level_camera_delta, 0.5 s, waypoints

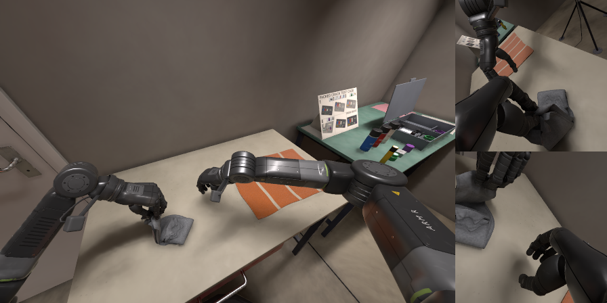R -67 481 344, -6 100 4, -85 -7 52, 36, tips 15 22 125, 21 72 125, 4 72 125, -13 72 122, -28 74 109. L -226 455 246, 5 100 1, -96 5 -26, 1, tips 15 -35 125, 22 -50 126, 6 -53 126, -13 -48 122, -28 -49 109. Base. Camera 712, 0 63 78, 100 0 0

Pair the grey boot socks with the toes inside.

R602493571498535498499t500500500i500500500r500500500l500499500 L582535494500540505499t507456475i496525487m499513493r500501499 B500500500
